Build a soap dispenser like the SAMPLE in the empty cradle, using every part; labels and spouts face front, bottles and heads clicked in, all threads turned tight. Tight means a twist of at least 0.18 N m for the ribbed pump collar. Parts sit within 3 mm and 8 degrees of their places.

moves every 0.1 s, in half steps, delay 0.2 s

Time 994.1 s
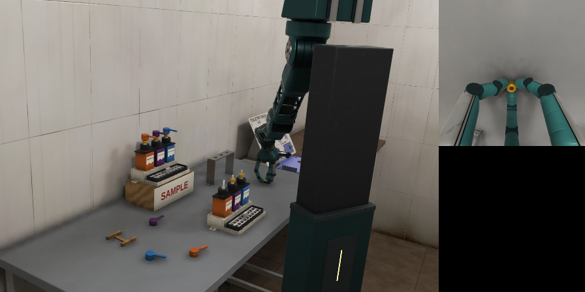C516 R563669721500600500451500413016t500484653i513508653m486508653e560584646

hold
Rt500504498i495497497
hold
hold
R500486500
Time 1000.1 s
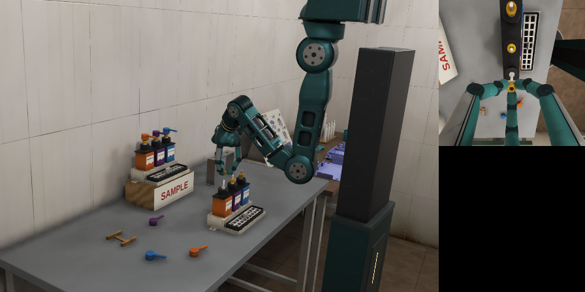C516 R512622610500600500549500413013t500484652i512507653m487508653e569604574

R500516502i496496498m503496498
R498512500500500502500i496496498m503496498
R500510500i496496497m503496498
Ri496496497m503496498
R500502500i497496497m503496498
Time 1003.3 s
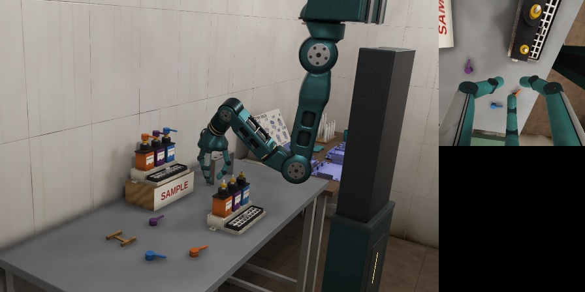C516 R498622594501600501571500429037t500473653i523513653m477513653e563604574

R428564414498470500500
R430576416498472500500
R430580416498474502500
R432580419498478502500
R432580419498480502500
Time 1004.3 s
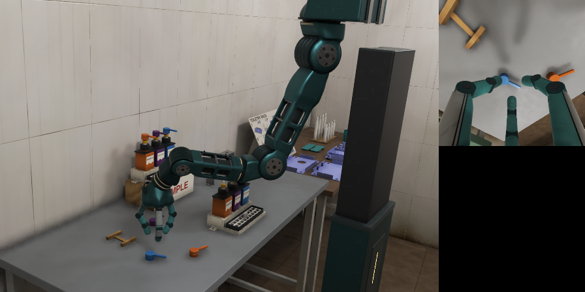C516 R461655549501600501596499471041t500471653i525515653m475515653e541598564

hold
hold
hold
hold
hold
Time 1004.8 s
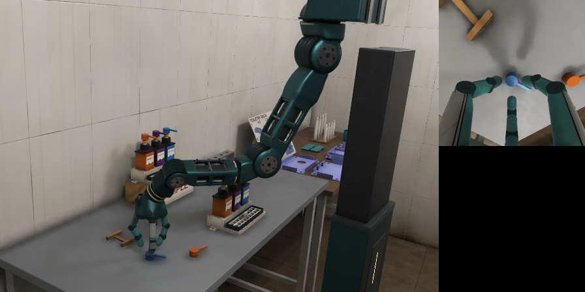C516 R458661546500600500596500473041t500471653i525515653m475515653e538596562

R498502500
hold
hold
hold
R500516502500498500500
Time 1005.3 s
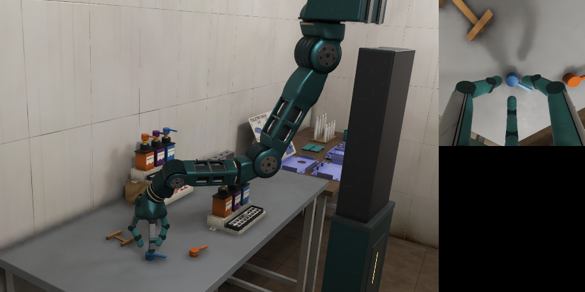C516 R458661546500600500596500473041t500471653i525515653m475515653e537596562

R500532502500496500500
R500536502500496500500
R500528500
R502516500
hold
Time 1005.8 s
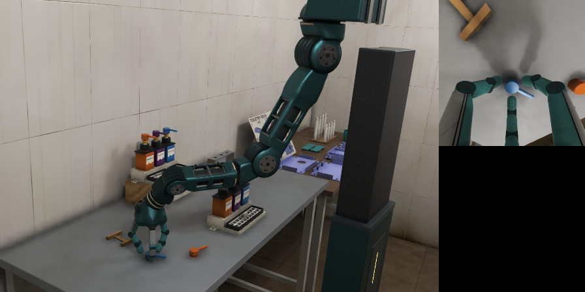C516 R458667546500600500597500475041t500471653i525515653m475515653e537596562

hold
R500500500t500503500i496498500m504498500
Rt500505500i494497500m505497500
Rt500505500m505497500
Rt500505500i494497500m506497500
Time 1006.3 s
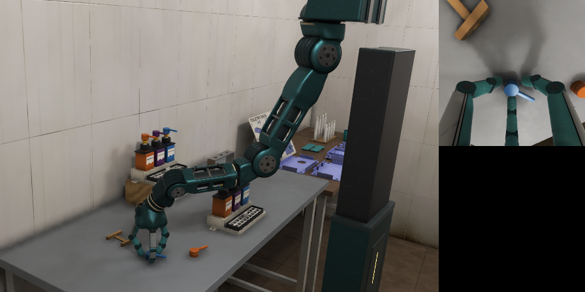C516 R458669546500600500597500475038t500472653i524514653m476514653e537596562

Rt500505500i494497500m506497500
Rt500505500i494497500m506497500
Rt500503500i498499499m502499499
Rt500503498i494497497m506497497
Rt500504497i493496496m507496496
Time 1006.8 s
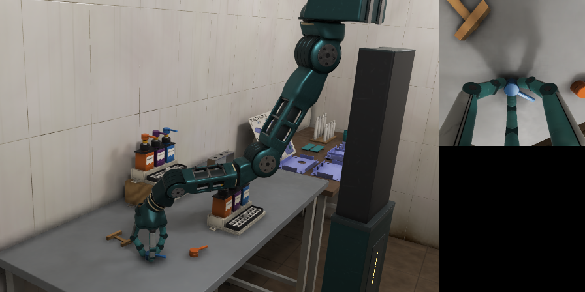C516 R458669546500600500597500475025t500479653i517510654m482510654e537596562

Rt500504498
Ri494497497m506497497
hold
hold
R500490502500508500500
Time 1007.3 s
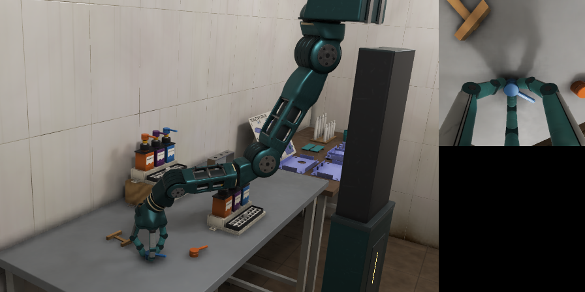C516 R458669546500600500597500475023t500479652i517510653m483510653e537596562

R500482506500518500500
R499476514500540500500
R499476522500562500500
R499478528500574500500
R501482530502580498500
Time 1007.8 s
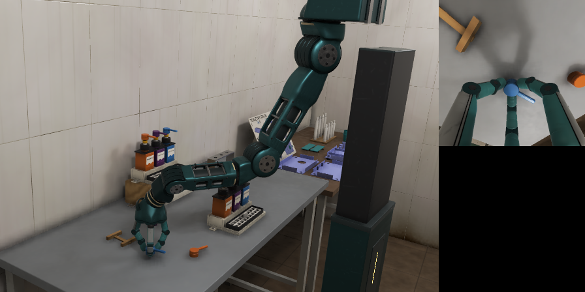C516 R458665548500600499589500455023t500479653i517510653m483510653e536596562

R499482530502584498500
R499482530500584500500
R498482532500584500500
R500482532500584498500
R501482530500584498500
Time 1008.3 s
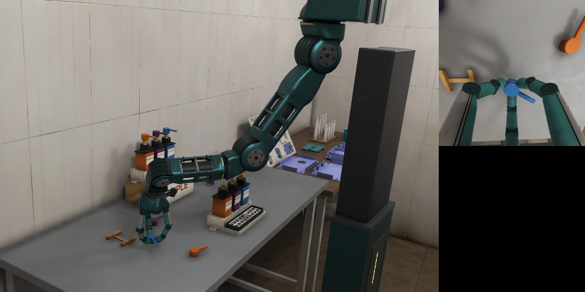C516 R458660556499600499534500406023t500479653i517510653m483510653e528591559

R501482530500582498500
R499482530500582498500
R498482532500584498500
R498482532500584498500
R498482532500584500500
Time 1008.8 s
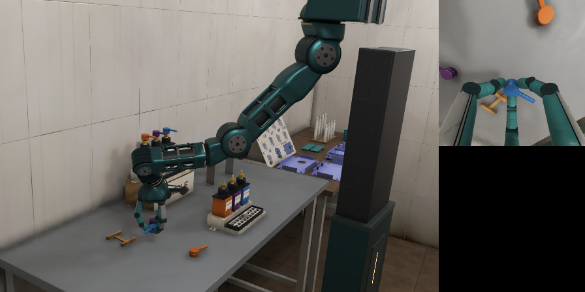C516 R458655565500600499458499409023t500479653i517510653m483510653e515582561

R490484532498582504500
R480488531498582508500
R472488531495582514500i496496498m505496498
R470488535495584518500
R468488542493586524500
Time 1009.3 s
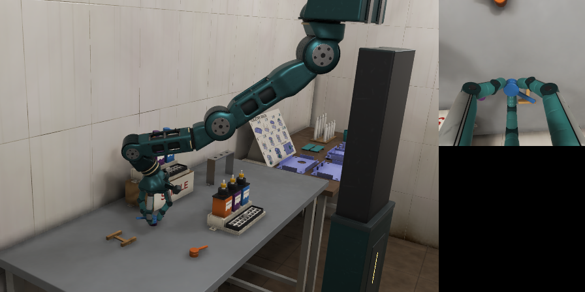C516 R455651573495600500407495464023t500479653i517510653m483510653e504572569

R470486549490586532500
R483480555488588531500
R501474558485590527500
R521468557479592519500
R537466554475592513500
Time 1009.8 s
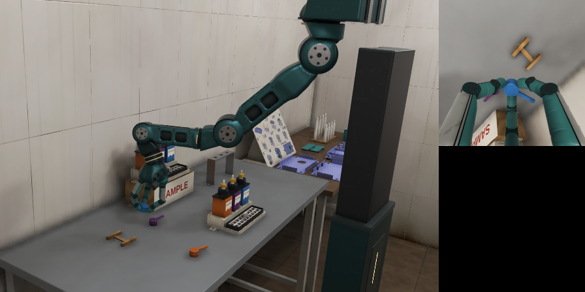C516 R448647585472596505414473543023t500479653i517510653m483510653e512580580

R552464553474590505500
R566464551470586499500t500505498i496496498m505496498
R576466550470580495500i496496498m505496498
R582468550474578491500i496496498m505496498
R588468550479574489500t500504498i496496498m505496497
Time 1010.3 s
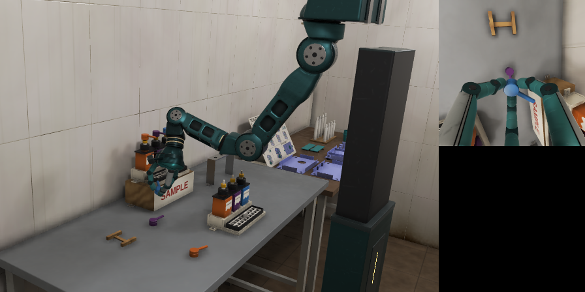C516 R461637599471596506477486596023t500479652i517510653m483510653e531592588

R592470549481572487500i496496498m505496497
R594474549483570487500i496496498m505496497
R596476549485570485500i496496498m504496498
R598478545489572483500i496496498m504496498
R598478543491572484500i496496498m504496498
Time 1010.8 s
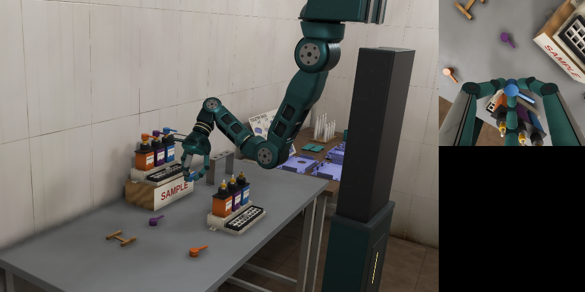C516 R485629612484599503542504591023t500479652i517510653m483510652e548599590

R596480541493574484500i496496498m505496498
R590480538495576484500i496496498m505496498
R576480542497580488500i496496498m505496498
R564476547498586494500i496496498m505496498
R558474551500590498500i496496498m505496498
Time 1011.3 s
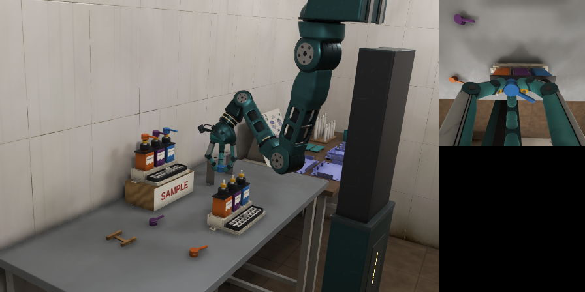C516 R511623623498600500590501543023t500479652i517510653m483510653e560602587

R556476551500590498500i496496498m505496497
R550482546502582498500i496496498m505496497
R544490542502572498500i496496498m505496497
R533502530502550498500i496496498m504496498
R517512515502528498500i496496498m504496498
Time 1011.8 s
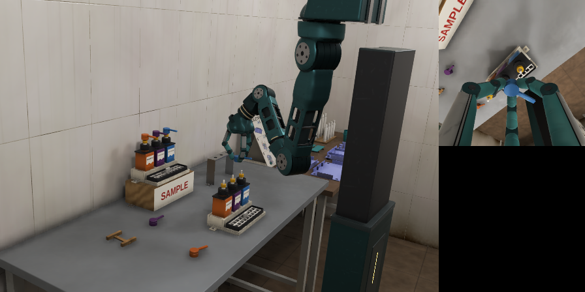C516 R525617636499600499594501466023t500479652i517510653m483510652e565603586

R506510506i496496498m504496498
R502504502i496496498m504496498
Ri496496498m504496498
R500500500500500498500i496496498m504496498
Ri496496498m504496498
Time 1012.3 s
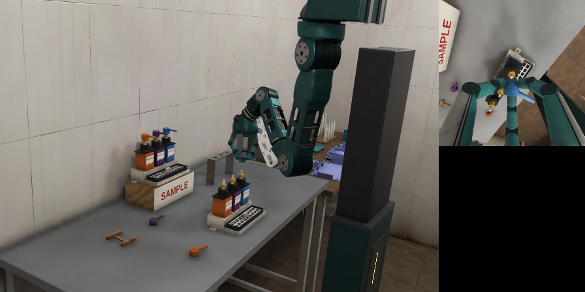C516 R529619639500600500586500449023t500479652i517510653m483510652e566603584

Ri496496498m504496498
R500504500i496496498m504496498
R500528500500494500500i496496498m504496498
R500548498500490500500i496496498m504496498
R500542498i496496498m504496498
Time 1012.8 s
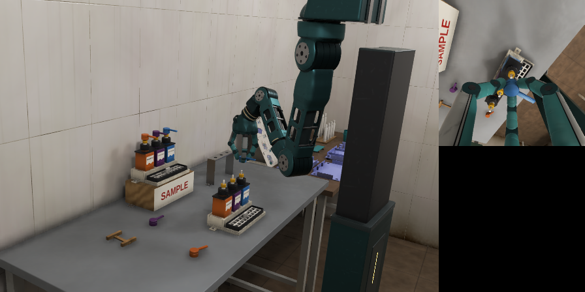C516 R529619639500600500586500449023t500479652i517510653m483510652e566603584

R500524500i496496498m504496498
R500514500i496496498m504496498
R500512500i496496498m504496498
Ri496496498m504496498
Ri496496498m504496498
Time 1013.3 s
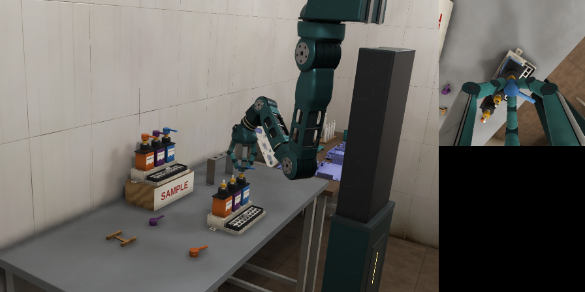C516 R529628638500600500588500453023t500479652i517510653m483510652e568604579

Ri496496498m504496498
Ri496496498m504496498
Ri496496498m504496498
Ri496496498m504496498
Ri496496498m504496498
Ri496496498m504496498
Ri496496498m504496498
Ri496496498m504496498
Ri496496498m504496498
Ri496496498m504496498
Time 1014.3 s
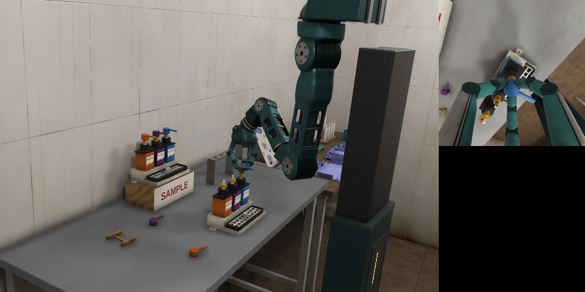C516 R529628638500600500588500453023t500479652i517510653m483510652e568604578

R502500500t500511495i487491493m513490493
R502504500t500521489i475484483m525484484
Rt500530482i465478472m535478472
Ri466479472m534478472
R502502500i467479473m534479472
Ri467480474m534478473
Ri467480474m534478473
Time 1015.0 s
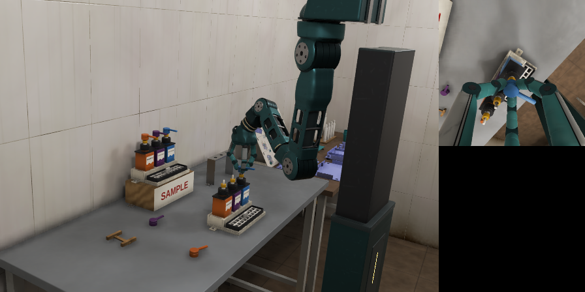C516 R529629638500600500588500453020t500481651i515508651m484509652e569604578

R502502500i467480474m534478473
R502504500i467480473m534478472
R502508500i467480473m534478472
R502514500i467480474m534478472
R502518500i467480474m534478472
R502522500i467480474m534478473
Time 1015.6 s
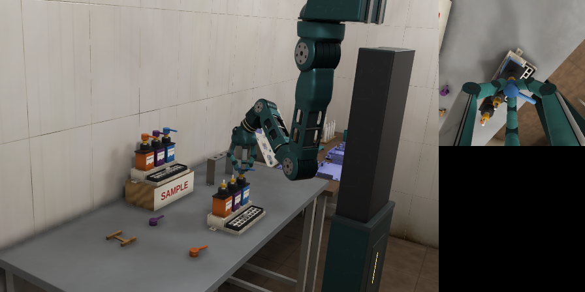C516 R529630638500600500588500453020t500481651i515508651m484509652e569604578

R502524500i467480474m534478473
Rt500527484i466480472m535480472
R502516500
R502506500
R502500500
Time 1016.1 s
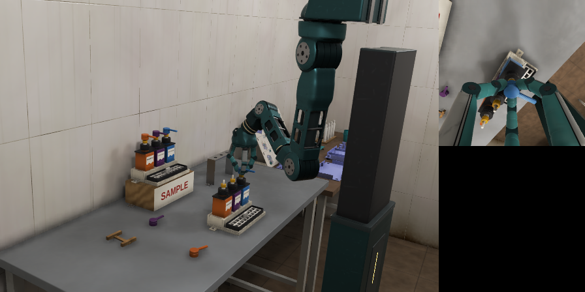C516 R529631639499600501588501453019t500481650i515508651m484509651e569604577

hold
hold
R502498500
R500494500500498500500
R500494500
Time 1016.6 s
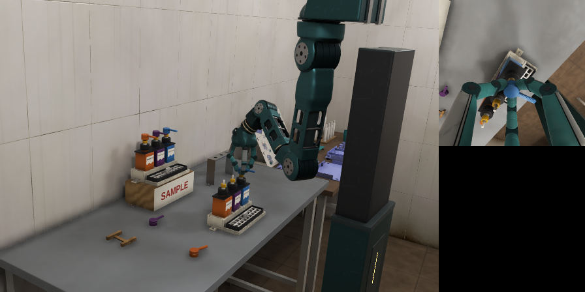C516 R529631639500600500588500452020t500481651i515508651m484509652e569604577

hold
hold
Rt500515493i481489488m520488488
Rt500501500i499500500m501500500
Rt500499500i501500500m499500500
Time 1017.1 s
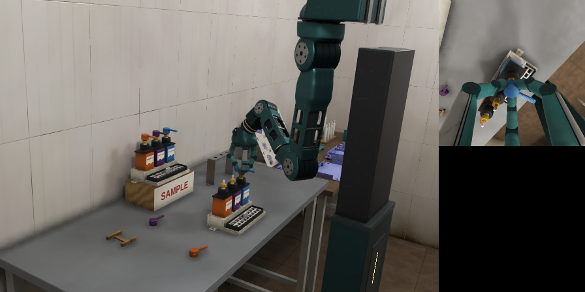C516 R529630639500600500588500453020t500481651i515508652m484509652e569604577

Rt500499500i501501500m499501500
Rt500499499i501500499m499500499
Rt500498499i501501499m499501499
Rt500497499i502501499m498501499
hold
